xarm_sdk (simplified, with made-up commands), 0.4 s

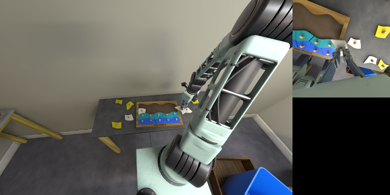R 379 -194 107, 0 0 -100, 51 -86 0, 11. Base. Camera -4 127 741, 62 -6 -78, -10 -99 0
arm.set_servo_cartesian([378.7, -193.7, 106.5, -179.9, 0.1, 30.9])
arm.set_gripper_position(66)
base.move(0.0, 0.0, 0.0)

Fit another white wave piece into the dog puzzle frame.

arm.set_servo_cartesian([399.9, -161.8, 101.8, -179.8, -0.3, 76.2])
arm.set_gripper_position(38)
base.move(-0.2, -0.1, 0.0)
